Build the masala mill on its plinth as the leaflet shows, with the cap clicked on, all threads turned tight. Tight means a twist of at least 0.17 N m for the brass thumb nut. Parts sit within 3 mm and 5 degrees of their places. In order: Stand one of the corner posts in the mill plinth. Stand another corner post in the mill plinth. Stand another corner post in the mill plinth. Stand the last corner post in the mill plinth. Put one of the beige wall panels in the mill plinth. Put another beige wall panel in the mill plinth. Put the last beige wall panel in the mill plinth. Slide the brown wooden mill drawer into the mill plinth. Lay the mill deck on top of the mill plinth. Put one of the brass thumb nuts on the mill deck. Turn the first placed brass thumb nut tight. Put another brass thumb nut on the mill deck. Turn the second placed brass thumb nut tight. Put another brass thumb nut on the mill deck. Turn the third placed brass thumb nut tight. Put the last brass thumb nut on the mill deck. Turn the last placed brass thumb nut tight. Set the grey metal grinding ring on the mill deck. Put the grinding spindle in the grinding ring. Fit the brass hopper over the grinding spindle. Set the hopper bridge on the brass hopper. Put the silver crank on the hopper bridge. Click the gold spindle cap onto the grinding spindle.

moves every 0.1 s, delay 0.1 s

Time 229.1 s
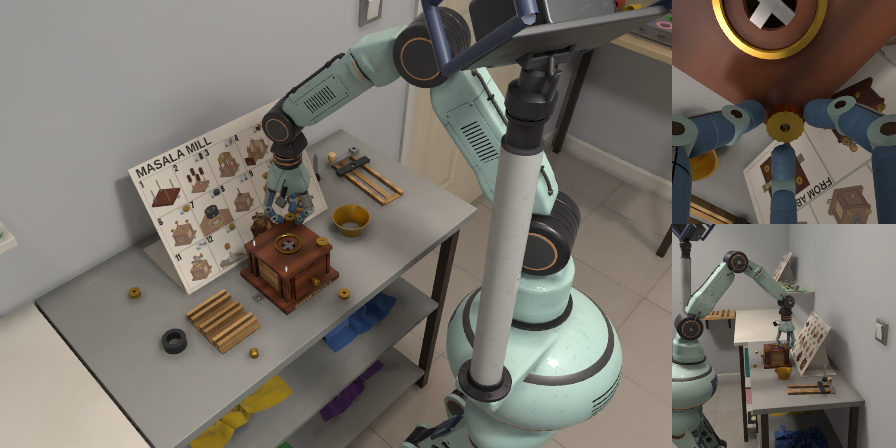C544 R478734502500600500409500541031t500476647i521512646m480511647e540617473

R499500499499442500500
R499500500500442500500
R499500499500442500500
R499500499500443500500
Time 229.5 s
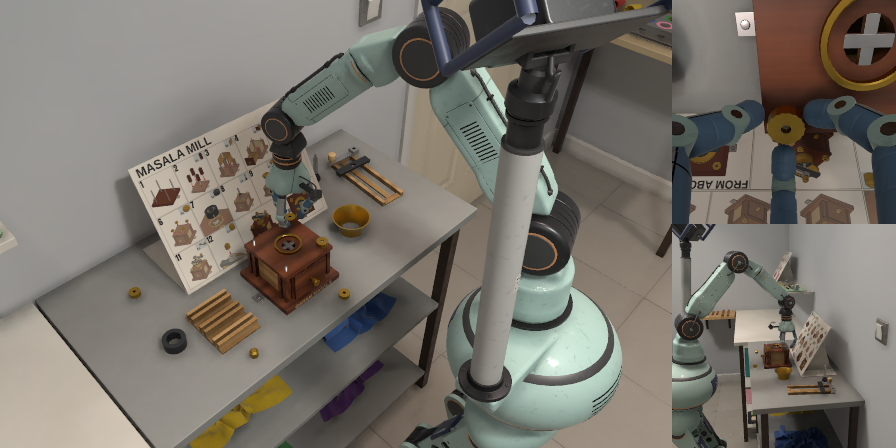C544 R478734502500600500410500457031t500476647i521512646m480511647e540617473

R499500499500443500500
R500501499501442500500
R500501499501442499500
R500500499500443499500
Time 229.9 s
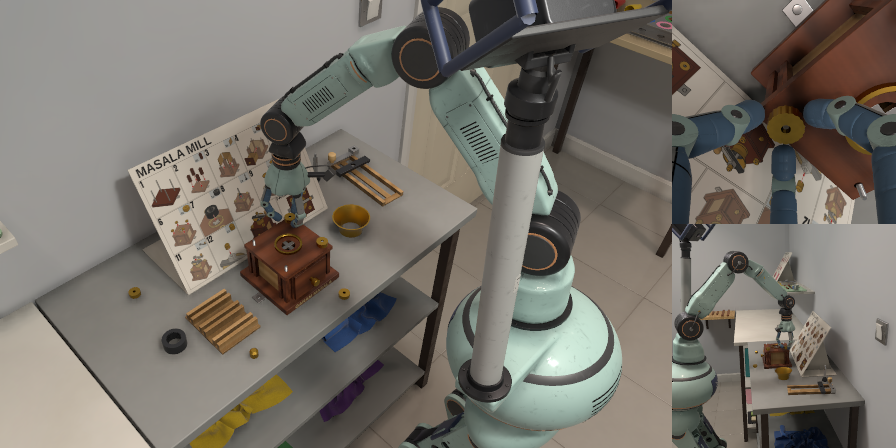C544 R478734502500600500464500407031t500476647i521512646m480511647e540617473

R500500499499444500500
R501500499500446500500
R501500499500452500500t500505500i496498500m505498500
R501500499500462500500
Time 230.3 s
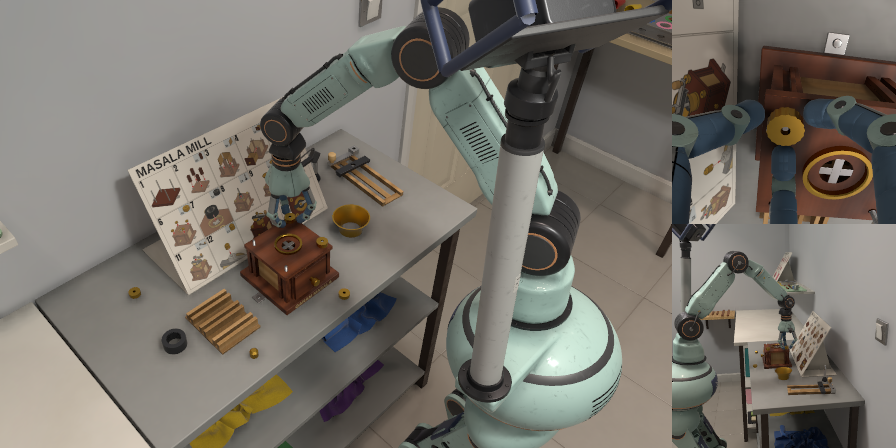C544 R478734501500600500553500415031t500477647i521512646m480511647e540617473

R500500500500472500500t500505500m505498500
R500500500500485500500t500505500i496498500m505497500
Rt500500499i501500500m505497500
Rt500503499i498498499m503498499
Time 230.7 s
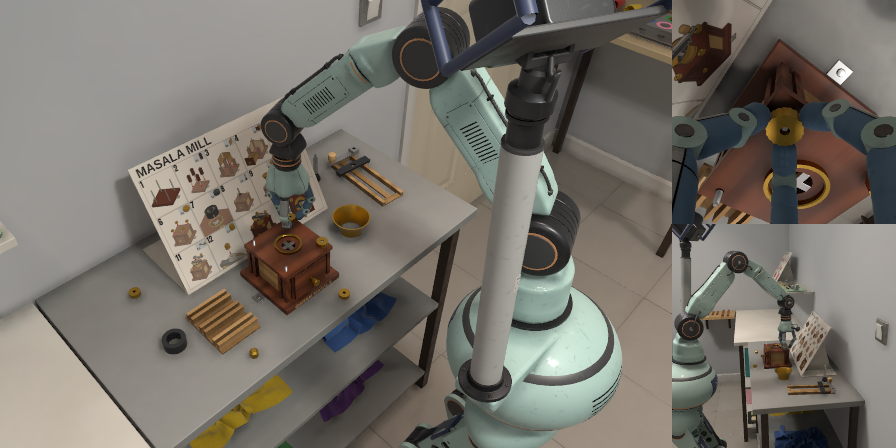C544 R478734501500600500579500439022t500481647i517511647m485509647e540617473

Rt500507496i493495496m507496495
R500500500500502500500t500510496i490494495m509495494
R500500500500510500500
R500500500500521500500t500508497
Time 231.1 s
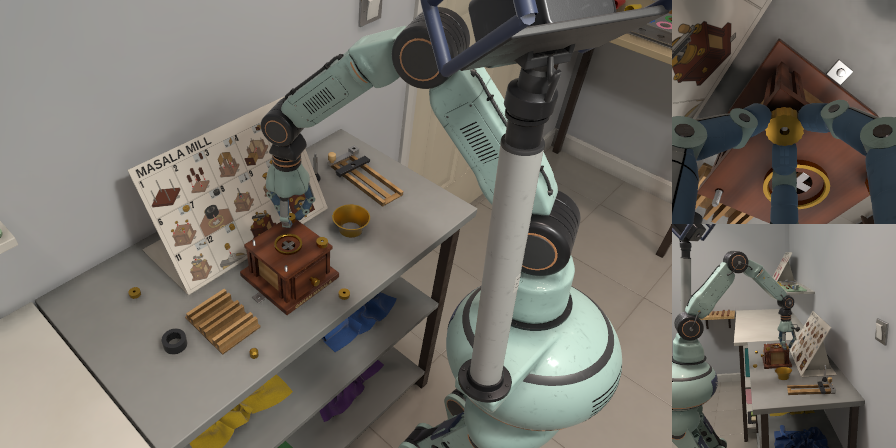C544 R478734501500600500575500433020t500482646i517510646m486509646e540617473

R500499501500533500500m508494496
R500499501500543500500
R499500501500551500500
R500500501500556500500t500510496i489493495m510492494
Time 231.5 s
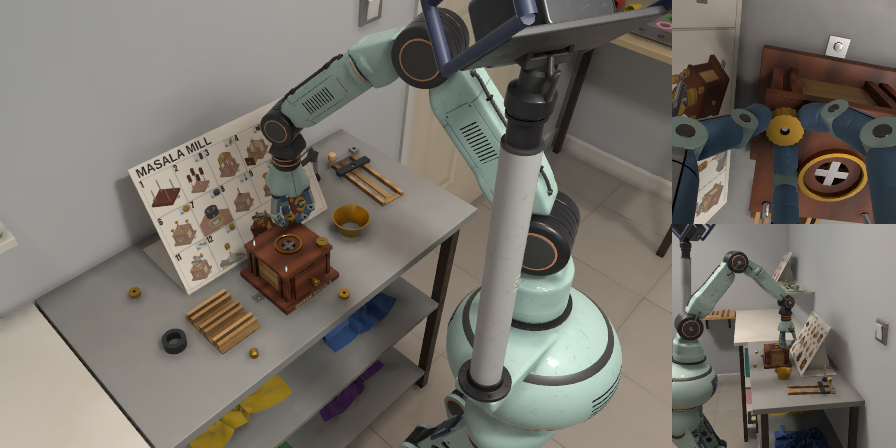C544 R478734501500600500523500403020t500482646i517510646m486509646e539617473

R500499501500558500500t500510495i488493494m511491493
R500500501500558500500t500511495i487492494m512491493
R500500501501558500500
R500499501501557500500
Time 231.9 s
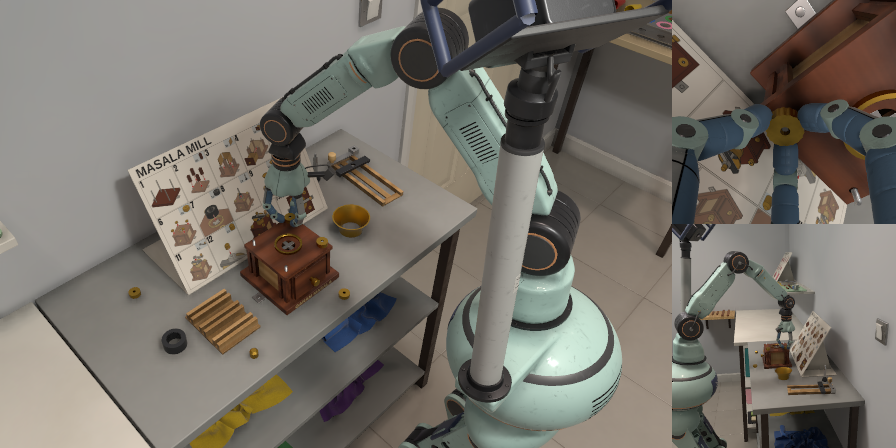C544 R478734502500600500440500420019t500483646i517510646m486509646e539617473

R500500501500557501500m511490493
R501500501500558501500
R501499501500558500500
R501500501500557500500
